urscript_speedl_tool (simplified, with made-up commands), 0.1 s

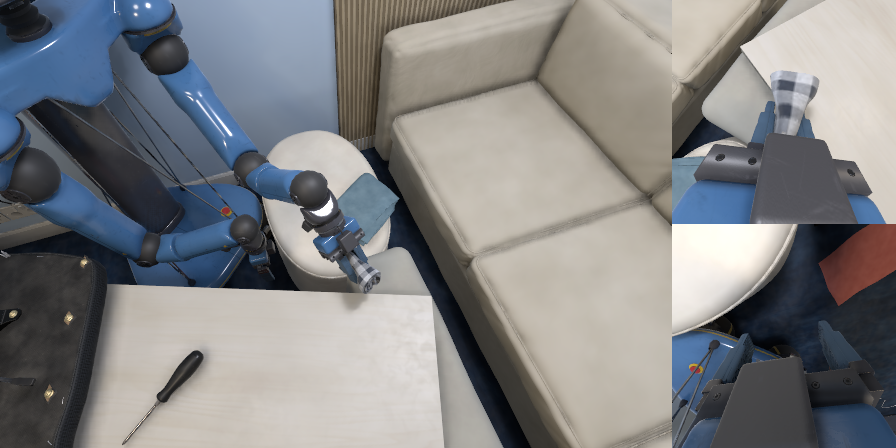R -258 1053 472, 7 100 0, 22 -2 -98, 94. L 24 755 313, 45 74 -50, -74 0 -67, 27. Camera 1497, -3 86 50, 100 4 0

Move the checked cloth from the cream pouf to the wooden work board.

right: speedl(in_tool([0.000, 0.000, 0.000, 0.00, 0.00, 0.00]), a=5)
right: rq_move(0)
left: speedl(in_tool([0.113, 0.152, 0.130, -0.13, 0.02, 0.09]), a=5)
left: rq_move(208)
